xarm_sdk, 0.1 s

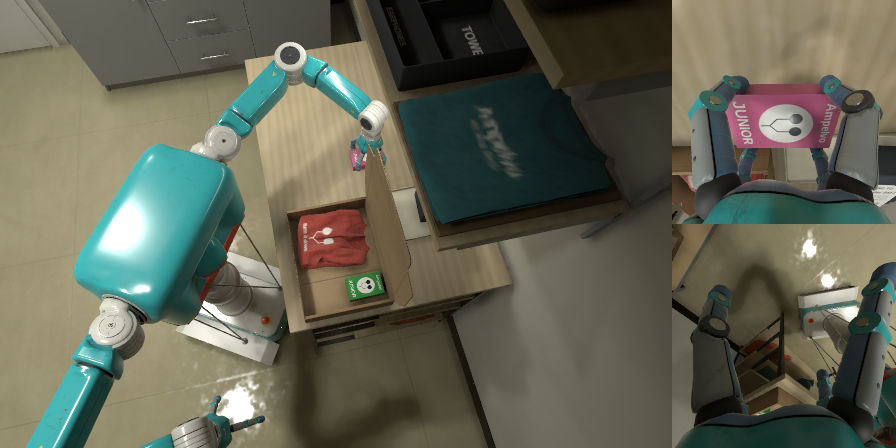R 339 -397 168, 0 0 -100, -58 82 0, 126, tips 0 -73 123, 95 0 109, 0 73 123, -96 0 109. L 431 500 89, 0 1 -100, 27 96 1, 97, tips 0 56 124, 55 0 124, 0 -54 124, -54 0 124. Base. Camera 565 -233 1226, -13 37 -92, 95 32 0
right.set_servo_cartesian([338.7, -397.2, 168.0, 179.9, -0.3, -144.9])
right.set_gripper_position(850)
right.move_thumb(0.0, -73.1, 123.1)
right.move_index(95.3, 0.0, 109.5)
right.move_middle(0.0, 72.6, 123.0)
right.move_ring(-95.6, 0.0, 109.2)
left.set_servo_cartesian([430.6, 500.1, 88.9, 179.5, -0.4, 164.2])
left.set_gripper_position(657)
left.move_thumb(0.0, 56.4, 124.1)
left.move_index(55.1, 0.0, 123.8)
left.move_middle(0.0, -54.5, 123.9)
left.move_ring(-54.0, 0.0, 123.8)
base.move(0.0, 0.0, 0.0)

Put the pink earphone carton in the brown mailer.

right.set_servo_cartesian([338.5, -397.3, 168.1, 180.0, -0.2, -144.9])
right.move_thumb(0.0, -72.5, 122.9)
right.move_index(96.6, 0.0, 108.7)
right.move_middle(0.0, 72.9, 123.6)
right.move_ring(-97.0, 0.0, 108.2)
left.set_servo_cartesian([393.8, 478.5, 100.3, 179.7, -0.6, 162.4])
left.set_gripper_position(556)
left.move_thumb(0.0, 48.3, 124.7)
left.move_index(39.1, 2.5, 123.8)
left.move_middle(1.0, -39.5, 124.0)
left.move_ring(-40.0, 3.0, 123.8)
